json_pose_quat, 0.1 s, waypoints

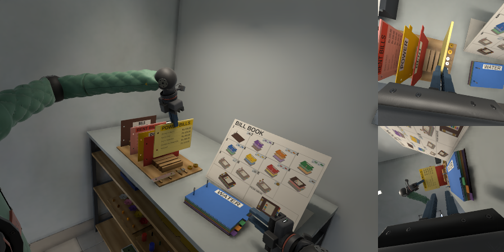R 731 -184 95, 21 97 -9, 0 -10 -100, 21. L 782 282 237, 31 -2 -95, -5 -100 0, 4. Base. Camera 139 -436 605, 67 65 -36, 72 -68 10
{"right": {"position": [0.731, -0.184, 0.095], "rotation": [0.669, -0.736, 0.073, -0.078], "gripper": 0.021}, "left": {"position": [0.782, 0.282, 0.237], "rotation": [0.004, 0.987, -0.023, 0.157], "gripper": 0.004}, "base": [0.000, 0.000, 0.000]}

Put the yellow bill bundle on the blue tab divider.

{"right": {"position": [0.725, -0.171, 0.140], "rotation": [0.687, -0.722, 0.033, -0.077]}, "left": {"position": [0.781, 0.282, 0.289], "rotation": [-0.001, 0.987, -0.024, 0.160], "gripper": 0.000}, "base": [0.000, -0.001, 0.000]}
